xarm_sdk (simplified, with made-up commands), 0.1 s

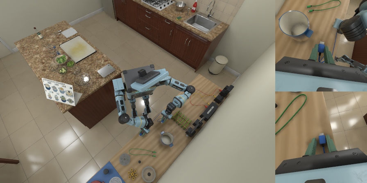R 490 -121 16, 31 -56 -77, -88 -48 0, 33. L 453 138 185, 34 -47 -81, -81 -58 -1, 20. Base. Camera 872 -238 1643, -51 12 -85, 26 97 -2
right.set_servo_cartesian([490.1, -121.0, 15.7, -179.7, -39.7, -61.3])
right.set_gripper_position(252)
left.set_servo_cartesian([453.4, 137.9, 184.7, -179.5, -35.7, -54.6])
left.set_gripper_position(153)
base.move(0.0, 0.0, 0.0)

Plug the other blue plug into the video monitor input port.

right.set_servo_cartesian([490.6, -121.7, 15.7, -179.7, -39.7, -61.4])
left.set_servo_cartesian([453.5, 137.9, 184.8, -179.5, -35.7, -54.6])
left.set_gripper_position(0)
base.move(0.0, 0.1, 0.0)
